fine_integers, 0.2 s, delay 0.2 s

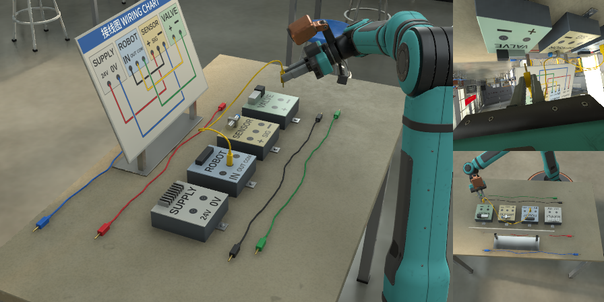R 549 -513 140, 77 43 -47, -52 85 -6, 12. Camera 40 865 835, 38 -75 -54, -89 -45 1
54936,-51261,14041,-5934,19850,2754,1177

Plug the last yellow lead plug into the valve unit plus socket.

55172,-50309,12145,-4713,18976,3209,0
